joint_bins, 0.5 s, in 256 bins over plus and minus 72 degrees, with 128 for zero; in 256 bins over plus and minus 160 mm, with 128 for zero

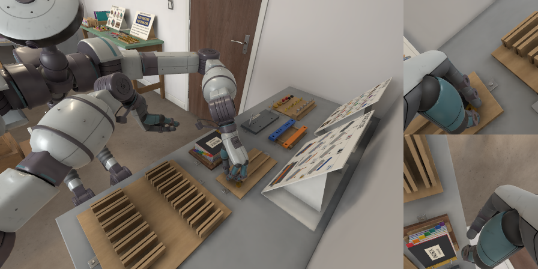R joints 117 20 -74 135 -111 72 81, 495 216 144, 59 74 -33, -55 7 -83, 4, tips 21 41 153, 24 76 154, 9 54 93. L joints 125 65 -91 115 64 -58 42, 750 266 21, 0 0 -100, -96 27 0, 8, tips 20 -41 153, 34 -64 155, 9 -73 154. Torso joints 272. Base. Camera 948 -196 584, -47 63 -62, 77 64 6

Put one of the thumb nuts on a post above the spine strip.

128 128 128 128 128 128 128 8 128 128 128 128 128 128 128 128 128 135 133 130 133 133 121 129 0 128 131 130 128 127 128 128 128 128 129 128 128 128
